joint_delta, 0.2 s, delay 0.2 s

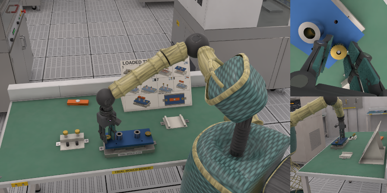R joints 117 25 55 105 -70 -64 -102, 705 -24 80, 0 0 -100, 18 98 0, 34. Torso joints 614. Base. Camera -223 731 1122, 56 -61 -56, -73 -69 3

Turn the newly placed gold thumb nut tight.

R500500500501500501499466 B500500500
